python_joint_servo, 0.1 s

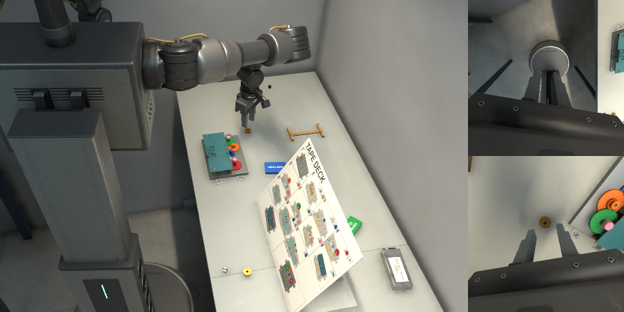R joints 72 58 -111 91 -54 -10 -112, 435 -461 59, -1 0 -100, -80 60 1, 36. L joints 110 -2 -105 119 -67 10 10, 372 5 314, 0 0 -100, -34 -94 0, 19. Torso joints 929. Base. Camera -882 -363 1231, 70 -2 -72, -3 -100 1
right.servo_j([1.258, 1.014, -1.937, 1.595, -0.942, -0.172, -1.947])
right.gripper.move(0.036)
left.servo_j([1.912, -0.030, -1.833, 2.079, -1.171, 0.172, 0.181])
left.gripper.move(0.019)
torso.move(0.929)
base.move(0.000, 0.000, 0.000)

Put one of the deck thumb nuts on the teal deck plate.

right.servo_j([1.255, 1.010, -1.939, 1.586, -0.935, -0.173, -1.968])
left.servo_j([1.912, -0.030, -1.833, 2.080, -1.171, 0.172, 0.182])
